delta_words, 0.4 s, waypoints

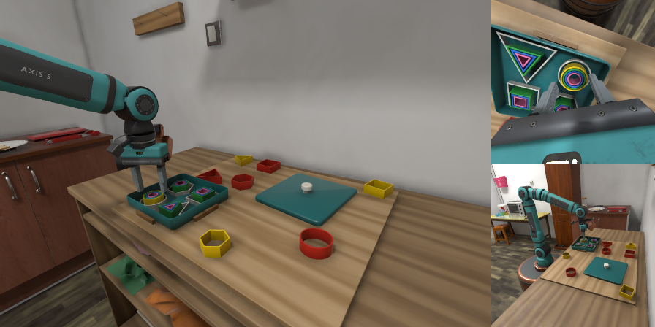R -272 273 599, 0 100 1, -99 0 15, 60. Base. Camera 340, -2 34 94, 100 5 0

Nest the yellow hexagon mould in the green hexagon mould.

R right 111 up 12 near 113 cw 14 open 7 B500500500
